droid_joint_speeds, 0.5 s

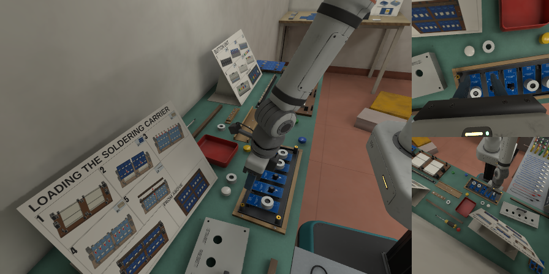R joints -24 34 122 -20 16 53, 498 172 876, 17 -3 -99, -18 -98 0, 46. Torso joints 539. Base. Camera 451 613 1370, 30 -73 -61, -94 -33 -6

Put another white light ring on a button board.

[0.30, 0.25, -0.53, 0.59, 0.50, -0.97, 0.58, 0.000, 0.000, 0.000, 0.000]
